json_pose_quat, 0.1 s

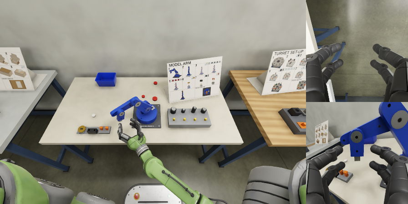R 437 142 175, 82 57 0, 55 -79 -26, 51, tips 18 -34 146, 18 34 147, -18 34 147, -18 -34 147. L 185 603 203, 0 -1 -100, -100 0 0, 58, tips 18 37 146, 18 -37 147, -18 -37 147, -18 37 147. Base. Head 0 52. Camera 105 1 802, 61 0 -79, -1 -100 0
{"right": {"position": [0.437, 0.142, 0.175], "rotation": [0.297, -0.697, -0.119, -0.641], "gripper": 0.051, "thumb": [0.018, -0.034, 0.146], "index": [0.018, 0.034, 0.147], "middle": [-0.018, 0.034, 0.147], "ring": [-0.018, -0.034, 0.147]}, "left": {"position": [0.185, 0.603, 0.203], "rotation": [0.003, 0.708, -0.707, 0.001], "gripper": 0.058, "thumb": [0.018, 0.037, 0.146], "index": [0.018, -0.037, 0.147], "middle": [-0.018, -0.037, 0.147], "ring": [-0.018, 0.037, 0.147]}, "base": [0.000, 0.000, 0.000], "head": [-0.006, 0.909]}

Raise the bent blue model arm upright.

{"right": {"position": [0.459, 0.157, 0.176], "rotation": [0.297, -0.698, -0.119, -0.641], "gripper": 0.052}, "left": {"position": [0.185, 0.604, 0.202]}}
